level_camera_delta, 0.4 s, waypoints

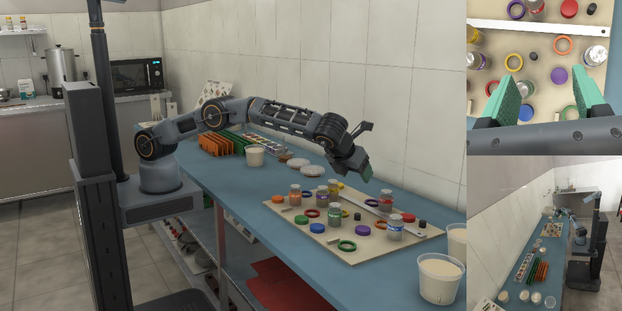R 328 396 1065, 50 76 41, 65 -1 -76, 62. Base. Camera 1390, -1 30 95, 100 4 0

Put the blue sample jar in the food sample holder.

R550519481506549489500 B500500500
